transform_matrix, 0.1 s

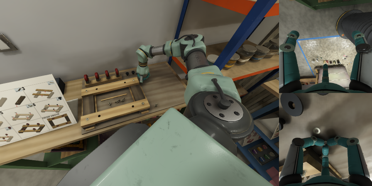R 495 -464 12, 0 0 -100, -99 -10 0, 10, tips 0 -13 132, 12 6 132, -11 6 132. L 347 396 282, 0 0 -100, 0 -100 0, 142, tips 0 82 147, 71 -41 147, -71 -41 147. Base. Head -42 52. Camera 80 -50 598, 45 -42 -79, -68 -74 0
right matrix: 0.104 -0.995 -0.002 0.495 -0.995 -0.104 -0.002 -0.464 0.002 0.002 -1.000 0.012; gripper: 0.010; thumb: 0.000 -0.013 0.132; index: 0.012 0.006 0.132; middle: -0.011 0.006 0.132
left matrix: 1.000 0.000 -0.002 0.347 0.000 -1.000 -0.001 0.396 -0.002 0.001 -1.000 0.282; gripper: 0.142; thumb: 0.000 0.082 0.147; index: 0.071 -0.041 0.147; middle: -0.071 -0.041 0.147
base: 0.000 0.000 0.000
head: -0.741 0.908

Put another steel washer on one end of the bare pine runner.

right matrix: 0.105 -0.995 -0.002 0.498 -0.995 -0.105 -0.002 -0.449 0.002 0.002 -1.000 0.050; gripper: 0.000; thumb: 0.000 -0.009 0.130; index: 0.007 0.004 0.130; middle: -0.006 0.003 0.129
left matrix: 1.000 0.000 -0.002 0.347 0.000 -1.000 -0.001 0.395 -0.002 0.001 -1.000 0.282
